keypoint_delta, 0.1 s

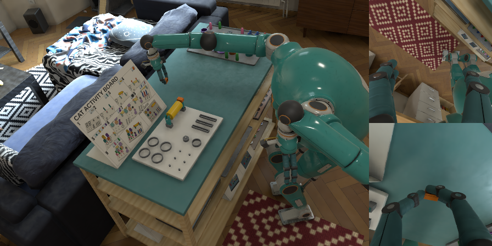R -262 1057 1336, 16 99 -3, -7 4 100, 12, tips 0 -19 144, 12 -1 143, -12 21 147. L 204 916 648, 0 100 0, -8 0 100, 126, tips 0 75 145, 12 -74 147, -12 -74 147. Base. Camera 1923, -11 72 69, 99 14 0

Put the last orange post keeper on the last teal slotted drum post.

R511474500485503513487502490t500507497i500500500m500490497 L500500500
